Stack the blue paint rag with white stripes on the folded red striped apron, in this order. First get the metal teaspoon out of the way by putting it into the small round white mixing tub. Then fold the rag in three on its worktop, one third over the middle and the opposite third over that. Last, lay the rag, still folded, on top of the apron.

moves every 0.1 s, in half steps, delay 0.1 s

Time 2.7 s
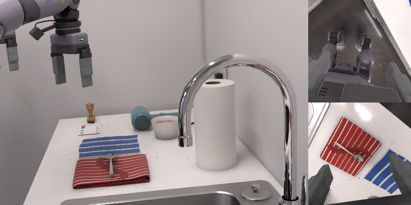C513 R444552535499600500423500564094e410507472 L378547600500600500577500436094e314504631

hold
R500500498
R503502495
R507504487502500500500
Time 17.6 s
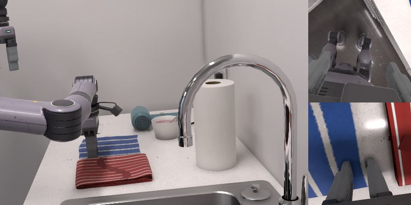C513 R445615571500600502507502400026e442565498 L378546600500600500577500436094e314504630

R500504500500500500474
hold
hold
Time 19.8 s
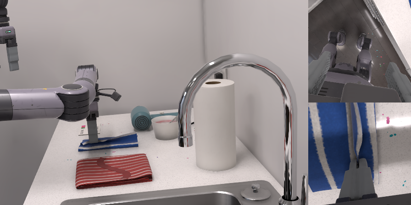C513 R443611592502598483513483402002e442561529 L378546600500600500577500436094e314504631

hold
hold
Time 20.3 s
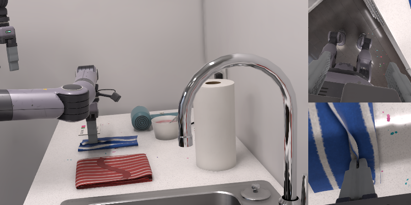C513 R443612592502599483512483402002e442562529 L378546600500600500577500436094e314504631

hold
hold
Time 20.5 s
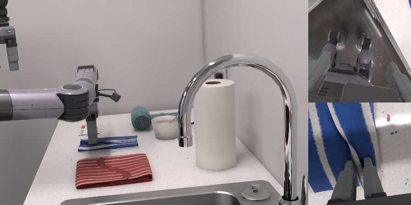C513 R443612592502599483512483402026e442562529 L378546600500600500577500436094e314504631

hold
hold
R501496513500502500500
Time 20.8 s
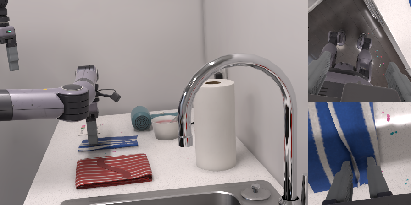C513 R443612592502599483512483402026e442562529 L378546600500600500577500436094e314504631

R502490527500506500500
R515488539504508501500
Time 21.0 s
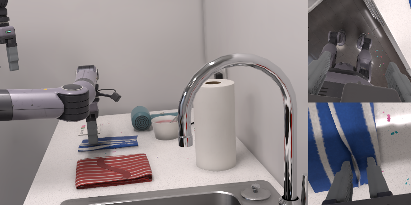C513 R443611594502599483510483402026e441561532 L378546600500600500577500436094e314504631

R532486545506506501500
R550486547510502500500
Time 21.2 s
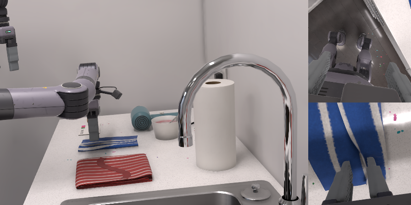C513 R445610597501599484508484402026e441561534 L378546600500600500577500436094e314504631

R562484548513500499500
R567484545515500499500
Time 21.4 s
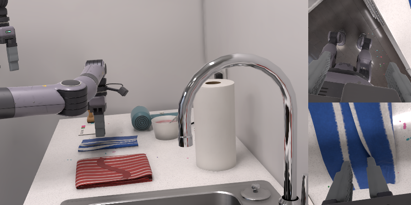C513 R450608602500599487507487401026e440560538 L378546600500600500577500436094e314504630

R570486544514500501500
R557490536512500501500
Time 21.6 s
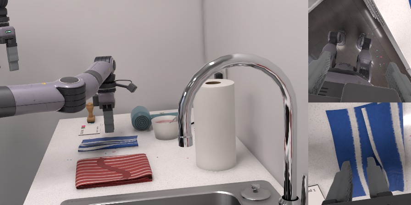C513 R457607607500600492507492401026e438558542 L378546600500600500577500436094e314504631

R539492526509500498500
R521494513
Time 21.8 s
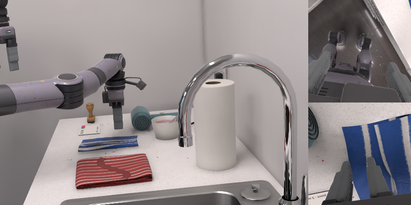C513 R465605612499600497507497400026e435557549 L378547600500600500577500436094e314504631

R509498506
hold
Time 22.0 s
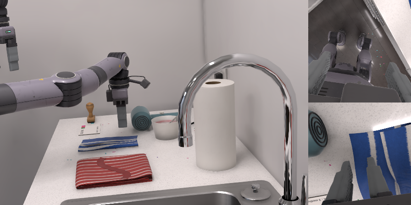C513 R466605613500600498507498400026e435556549 L378546600500600500577500436094e314504631

hold
R500516500
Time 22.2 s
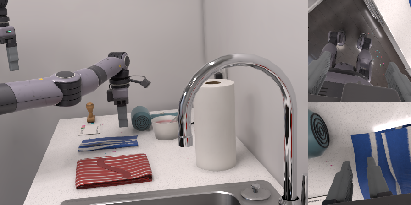C513 R467605613500600498507498400026e434556550 L378546600500600500577500436094e314504631

R500534500
R502542500
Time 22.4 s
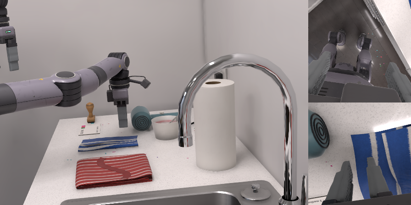C513 R467606613500600498507498400026e434557550 L378546600500600500577500436094e314504631

R501540502
R500532502
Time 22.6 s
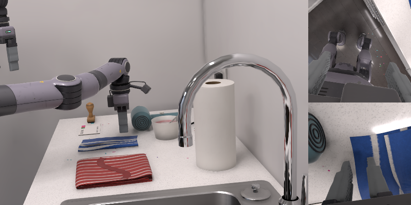C513 R467612613500600498507498400026e434560550 L378547600500600500577500436094e314504631

R498526500
R500514500
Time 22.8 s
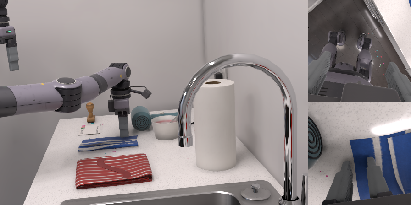C513 R467615614500600498507498400026e434561550 L378546600500600500577500436094e314504631

hold
R500508500500500502500
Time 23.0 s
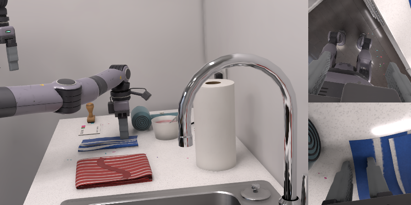C513 R467615614501600498507498400026e434561550 L377546599500600500577500436094e314504631

hold
hold
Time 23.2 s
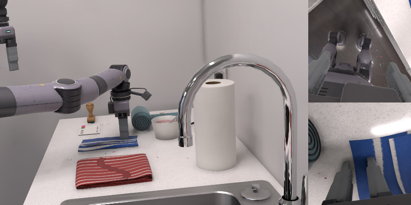C513 R467615614500600498507498400026e434561550 L377546600500600500577500436094e314504631

R500506500
R500504500500500500474
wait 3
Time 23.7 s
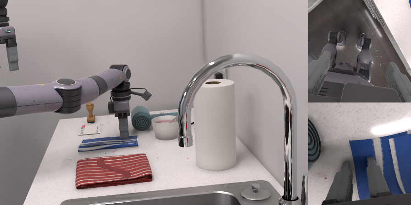C513 R467615614500600498507498400026e434561550 L378546600500600500577500436094e314504631

hold
hold
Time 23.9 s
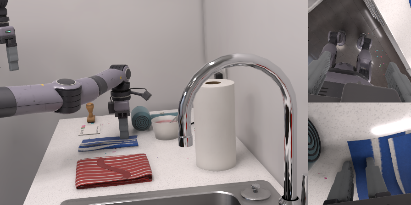C513 R467615614500600498507498400009e434561550 L378546600500600500577500436094e314504631

hold
hold
R499492494508500502500e516494469
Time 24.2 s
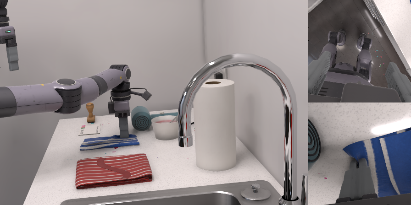C513 R467615614500600498507498400002e434561550 L378546600500600500577500436094e314504631

R497480485514498501500
R498470475518494502500
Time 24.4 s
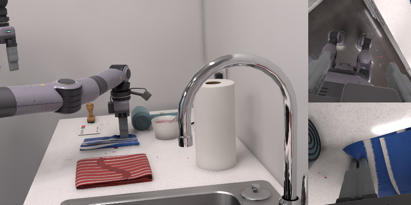C513 R467614613500600502507502400002e437561544 L378547600500600500577500436094e314504631

R495468468518486502500
R495474462516476502500
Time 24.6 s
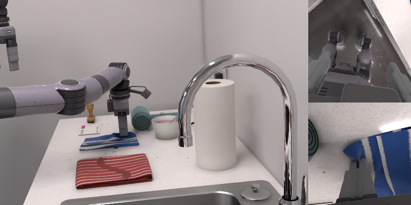C513 R466612611500600507509507401002e439561540 L378546600500600500577500436094e314504631

R493482459514472503500
R498490456510476502500
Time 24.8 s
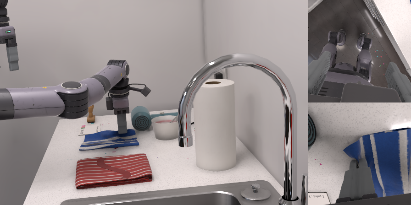C513 R466608605497599514520515403002e442561528 L378546600500600500577500436094e314504631

R505498454504486501500
R512506458500504502500
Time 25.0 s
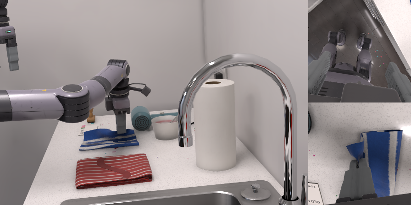C513 R466607600496598517527518405002e443562522 L378546600500600500577500436094e314504631

R517512465500520502500
R513512479500524500500
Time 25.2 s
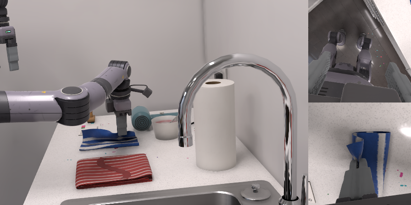C513 R467608597495598517526518405002e444562520 L378546600500600500577500436094e314504631

R507512489500520500500
R503508497500512500500
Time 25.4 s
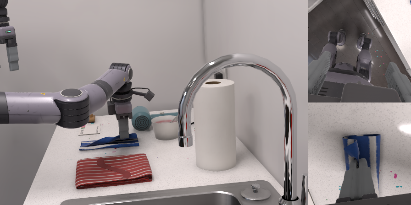C513 R468609594497598517517518403002e444563517 L378546600500600500577500436094e314504631

hold
hold
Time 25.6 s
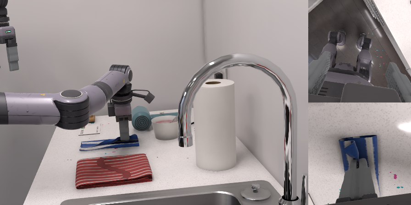C513 R469610594498598518512518402002e444563517 L378546600500600500577500436094e314504631

hold
R500500500
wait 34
R500500500500500500524
hold
hold
hold
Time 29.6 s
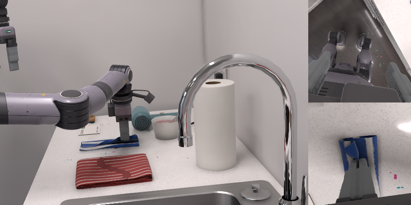C513 R469610593498598517512518402002e444563517 L378546600500600500577500436094e314504631

hold
hold
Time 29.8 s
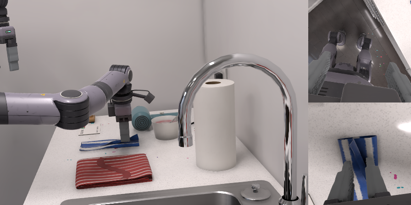C513 R469610594498598517512518402026e444563517 L378546600500600500577500436094e314504631

hold
R499496485500504500500
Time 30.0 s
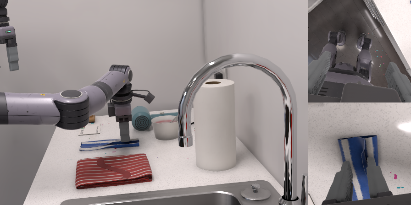C513 R469610594498598518512518402026e444563517 L378546600500600500577500436094e314504631

R497490470500508500500
R491488469500520502500
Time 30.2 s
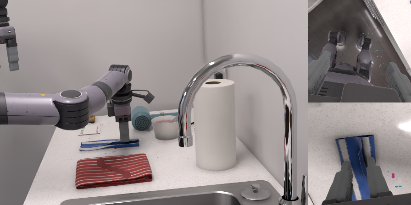C513 R468610591498598518510518402026e444563515 L378547600500600500577500436094e314504630

R482488481497534503504
R469488492495550505500
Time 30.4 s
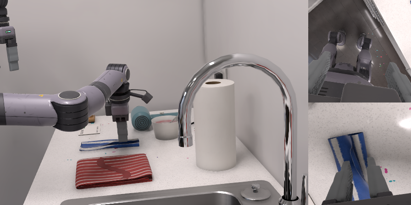C513 R466608588500599517496517402026e444562511 L378546600500600500577500436094e314504631

R457486500494562507507e501488496
R452486503492568506500
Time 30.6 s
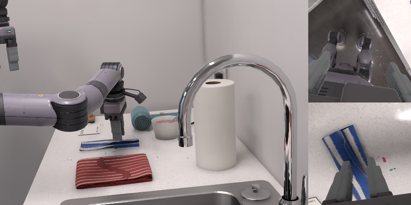C513 R462606588501599515473515405028e444561510 L378547600500600500577500436094e314504631

R450486502492572506508
R450486504494574507500
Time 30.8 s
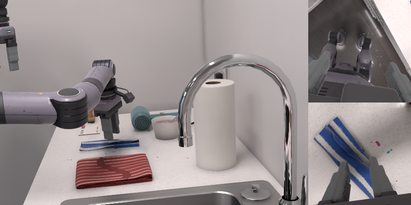C513 R456605588503599511448511415036e444561511 L378546600500600500577500436094e314504630

R450486502494574509503
R450486502492572508500
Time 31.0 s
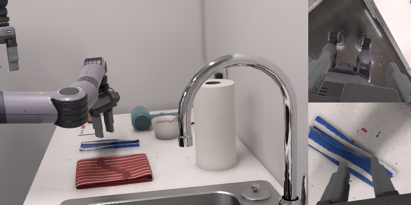C513 R452603589504599509431509428039e444561512 L378546600500600500577500436094e314504630

R450486504492572508500
R452486505494568507500
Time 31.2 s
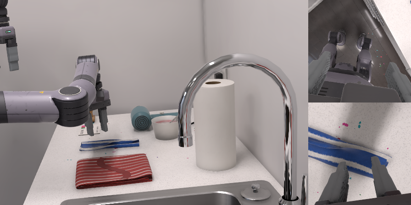C513 R447602589503600505414505449039e444560514 L378546600500600500577500436094e314504630

R456486504494562507503
R467490502495548505500
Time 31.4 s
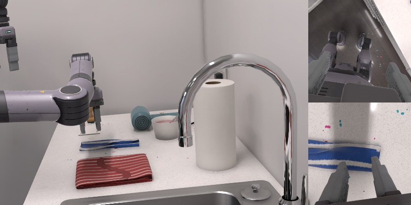C513 R440600590502600502403502478042e444560518 L378546600500600500577500436094e314504630

R479494501497532503500
R487498501500518502500e500494500
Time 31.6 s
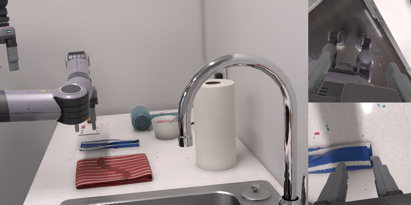C513 R438599590501600500400501491042e444560519 L378547600500600500577500436094e314504630

hold
R500500500
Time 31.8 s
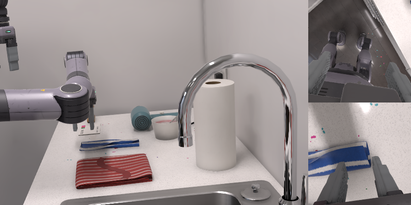C513 R437599590501600500400501493042e444560519 L378546600500600500577500436094e314504631

hold
hold
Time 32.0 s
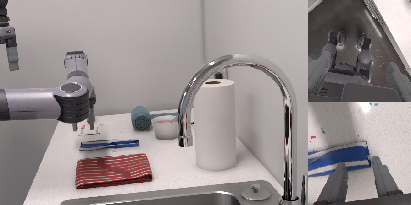C513 R437599590501600500400501493042e444559519 L378547600500600500577500436094e314503631

hold
R499512504499500496500
R497528505500500492500
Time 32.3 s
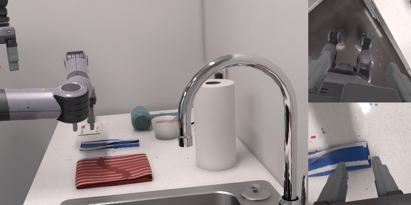C513 R437599590501600500400501493042e444559519 L378547600500600500577500436094e314503631

R496544509501500488500
R496554509502500484500
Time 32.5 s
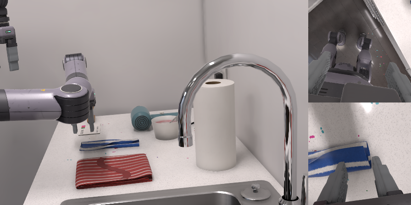C513 R437603591505600500400505493042e444562520 L378546600500600500577500436094e314503631

R496548509501500486500
R497538505500500490500
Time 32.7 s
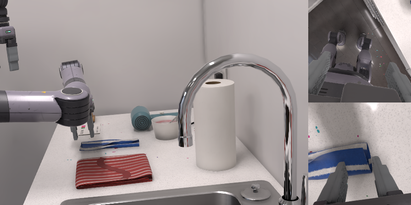C513 R436609592511599501401511493042e443564521 L378546600500600500577500436094e314503631

R499528504
R500522502
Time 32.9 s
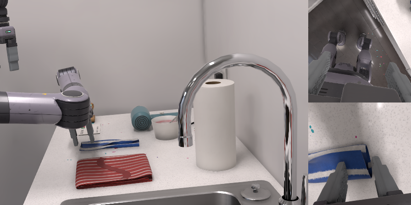C513 R436612592514599501401514493042e443564521 L378546600500600500577500436094e314503631

R500512500
hold
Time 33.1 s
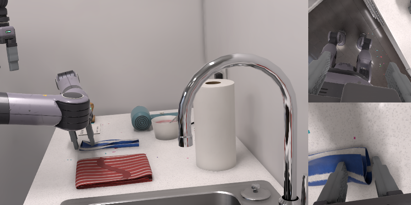C513 R436614593514599501401514493042e443565521 L378546600500600500577500436094e314503631

hold
R500508500500500500460
R500508500500500500460
R500508500500500500460
hold
